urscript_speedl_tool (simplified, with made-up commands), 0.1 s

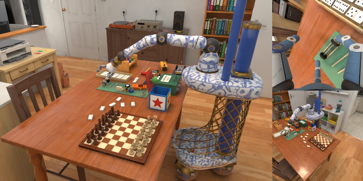R -265 685 1583, -63 75 22, 70 66 -26, 110, tips 0 -63 146, 55 32 146, -54 32 147. Base. Camera 760, 0 46 89, 100 0 0

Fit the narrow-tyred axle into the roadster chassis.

speedl(in_tool([0.003, 0.053, 0.058, 0.00, 0.02, 0.03]), a=5)
rq_move(65)
set_thumb([0.000, 0.018, 0.005])
set_index([-0.032, -0.020, 0.005])
set_middle([0.028, -0.018, 0.007])
set_base([0.000, 0.000, 0.00])
